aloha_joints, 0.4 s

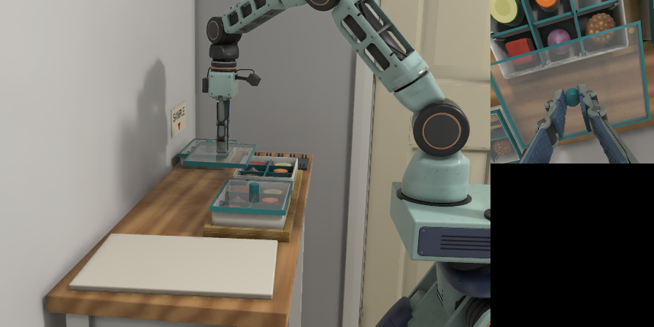R joints 8 36 -36 84 22 67 -44, 496 -289 113, 1 0 -100, 6 100 0, 20. Torso joints 325. Base. Camera 333 1313 459, 6 -97 -24, -100 -7 1
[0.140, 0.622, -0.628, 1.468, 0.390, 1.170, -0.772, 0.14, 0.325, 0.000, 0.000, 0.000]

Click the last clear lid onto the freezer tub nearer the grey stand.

[0.126, 0.427, -0.669, 1.790, 0.307, 1.034, -0.852, 0.00, 0.325, 0.000, 0.000, 0.000]
